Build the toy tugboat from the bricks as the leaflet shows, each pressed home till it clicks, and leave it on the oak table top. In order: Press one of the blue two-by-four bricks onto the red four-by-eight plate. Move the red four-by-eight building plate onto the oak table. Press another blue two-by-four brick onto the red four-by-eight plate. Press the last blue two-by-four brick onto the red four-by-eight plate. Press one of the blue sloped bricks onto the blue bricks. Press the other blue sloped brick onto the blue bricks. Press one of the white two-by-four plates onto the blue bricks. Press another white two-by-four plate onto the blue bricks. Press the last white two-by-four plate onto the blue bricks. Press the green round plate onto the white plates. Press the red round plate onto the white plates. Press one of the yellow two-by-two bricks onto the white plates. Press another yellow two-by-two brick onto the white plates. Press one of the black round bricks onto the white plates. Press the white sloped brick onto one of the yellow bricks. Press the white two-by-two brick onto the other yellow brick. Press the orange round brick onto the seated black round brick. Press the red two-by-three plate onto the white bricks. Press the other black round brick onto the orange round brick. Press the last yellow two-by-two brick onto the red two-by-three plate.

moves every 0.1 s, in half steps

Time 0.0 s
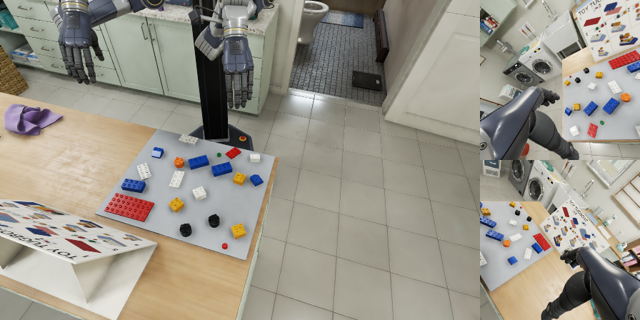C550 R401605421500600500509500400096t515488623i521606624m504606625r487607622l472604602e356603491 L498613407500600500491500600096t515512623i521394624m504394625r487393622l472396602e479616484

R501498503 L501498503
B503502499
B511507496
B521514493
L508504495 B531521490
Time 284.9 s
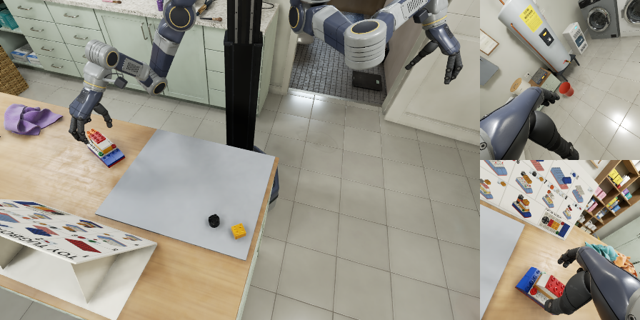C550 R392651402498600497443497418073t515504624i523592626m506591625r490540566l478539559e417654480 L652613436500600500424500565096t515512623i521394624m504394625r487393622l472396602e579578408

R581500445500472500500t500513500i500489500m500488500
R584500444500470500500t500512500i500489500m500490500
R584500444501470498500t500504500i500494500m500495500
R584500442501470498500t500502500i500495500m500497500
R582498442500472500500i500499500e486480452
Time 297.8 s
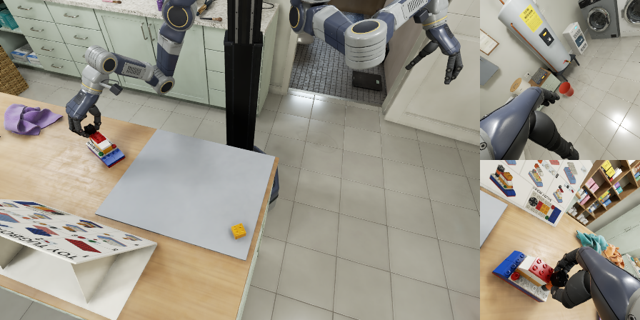C550 R379658412491600501435495424016t514532623i523564625m506563624r490543556l478542551e423657487 L653613436500600500424500565096t515512623i521394624m504394625r487393622l472396602e579578408

R499526502t503518494i499489497m500490497
R499528502
R499526502
R498520499
R500512500
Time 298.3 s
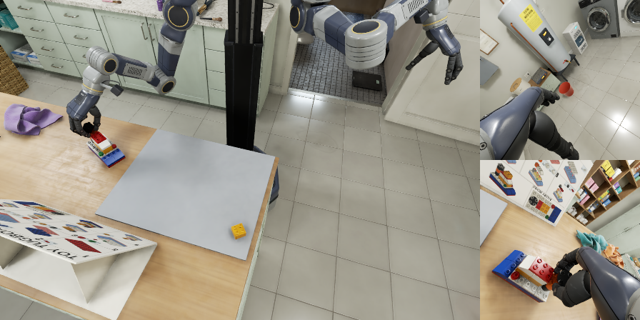C550 R379658412491600502435495424016t514533622i524564625m506563625r490543556l478542551e423657487 L653614436500600500424500565096t515512623i521394624m504394625r487393622l472396602e579578408

hold
hold
R501512503
hold
Rt502514496i499492498m500493497
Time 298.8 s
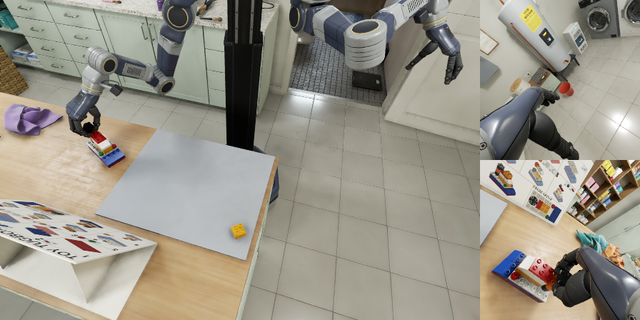C550 R379658412491600502435496424016t514532623i524563625m506563625r490543556l478542551e423657487 L653613436500600500424500565096t515512623i521394624m504394625r487393622l472396602e579578408

R499510502t502512497i499493498r500499501l501499501
R499508502t501505500i500497499m500497499r500496504l501499503
R501506503500500500500t501499501i500499500m500501500r500498508l501498507
R501504503t501498501i500500501r500499507
R501502503t501497501
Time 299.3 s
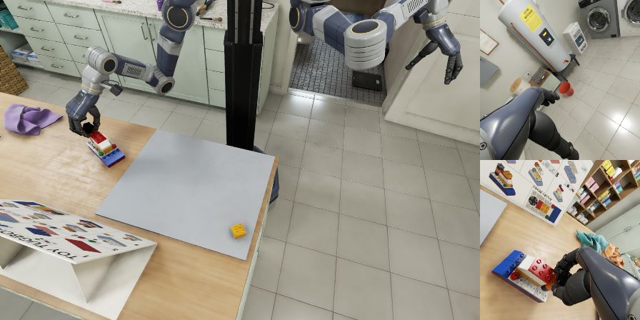C550 R379658412491600502435496424018t514532624i524565626m507564625r490540564l479540558e423657487 L652613436500600500424500565096t515512623i521394624m504394625r487393622l472396602e579578408

R499500502i500499500m500500501r500500502l500500502
R499498502t501496501r500500502
R501496503i500499499l500499501
R501496503t501497501
R499494502
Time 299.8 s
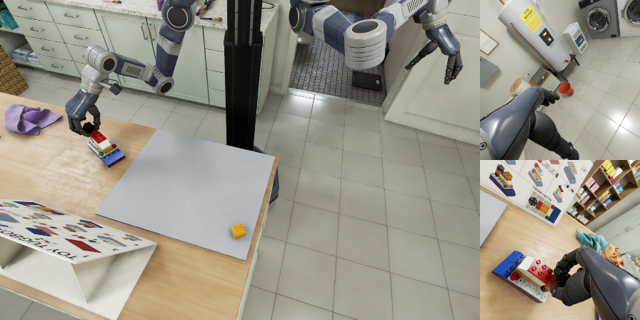C550 R379657412491600502435496424021t515528625i524564625m507564626r490540566l479539560e422657487 L652613436500600500424500565096t515512623i521394624m504394625r487393622l472396602e579578408

R499494502
R499494502t500501500m500500499
R501494503
R501494503t499502499
hold
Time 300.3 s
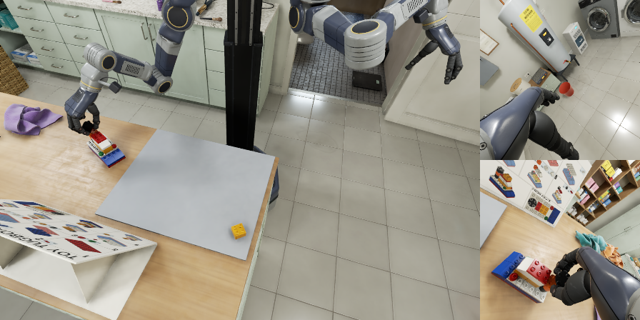C550 R379656412491600502435496424020t515529624i524564625m507564625r490540566l479539560e421656486 L652613436500600500424500565096t515512623i521394624m504394625r487393622l472396602e579578408

hold
hold
hold
R496498499
R493496495
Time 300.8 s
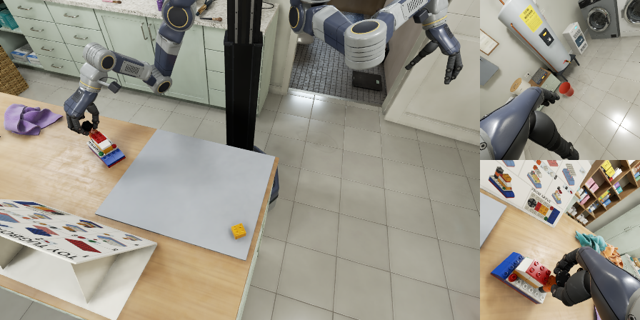C550 R379656412491600502435496424019t515530624i524564625m507564625r490540566l479539560e421656486 L652613436500600500424500565096t515512623i521394624m504394625r487393622l472396602e579578408

R490496492
R486496491
R485496488
R484498485
R482498480
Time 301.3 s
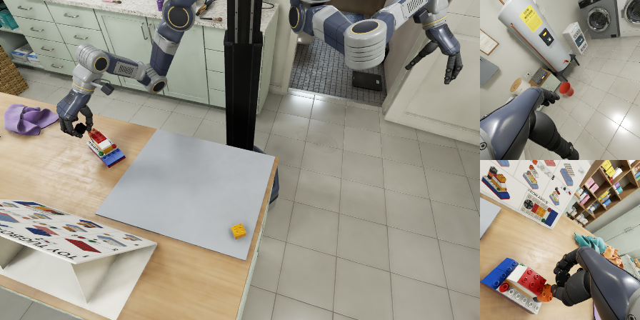C550 R375655408492600502435496424019t515530624i524564625m507564625r490540566l479539560e416654484 L652613436500600500424500565096t515512623i521394624m504394625r487393622l472396602e579578408

R478498479
R477500476
R480504473e478486490
R484508470
R484512468
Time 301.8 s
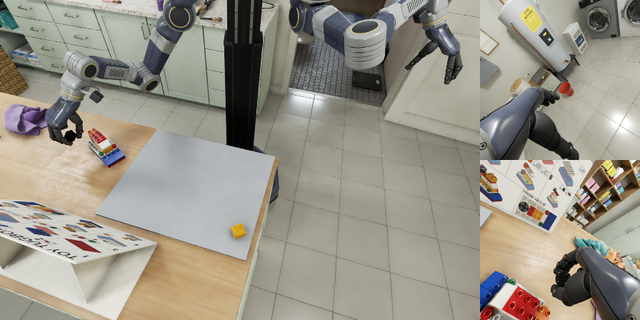C550 R370656400492600502435496424019t515530624i524564625m507564625r490540566l479539560e411650480 L652613436500600500424500565096t515512623i521394624m504394625r487393622l472396602e579578408

R485516466503500497500
R488516465507500492500
R489518466510500491500
R491522469509500493500
R494524472509500493500
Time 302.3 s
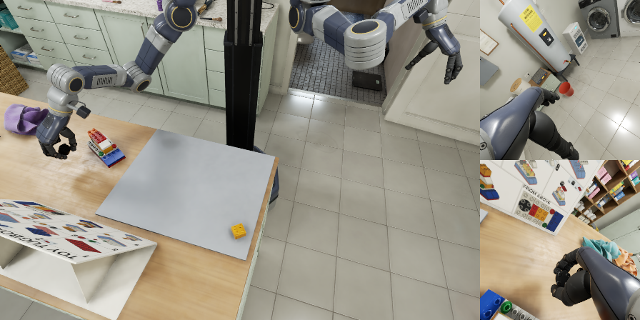C550 R367662390499599510435507424019t515530624i524564625m507564625r490540566l479539560e405645472 L652613436500600500424500565096t515512623i521394624m504394625r487393622l472396602e580578408

R496524477507500492500
R498526482506502490500
R498526484502502488500
R498526489501500487500
R498524495501500487500
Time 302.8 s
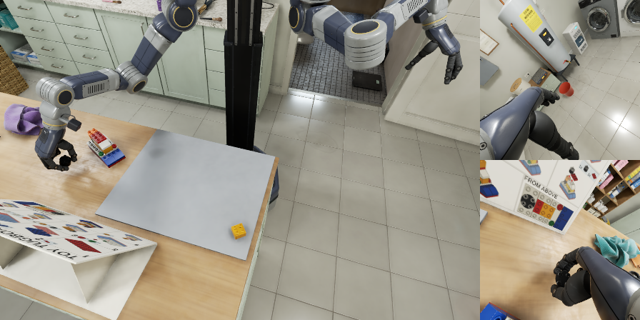C550 R366670385510598515436518425019t515530624i524564625m507564625r490540566l479539560e403642467 L652613436500600500424500565096t515512623i521394624m504394625r487393622l472396602e580578408

R500520500498500489500
R499516502497502492500
R499514504498502495500
R499510502497500497500
hold
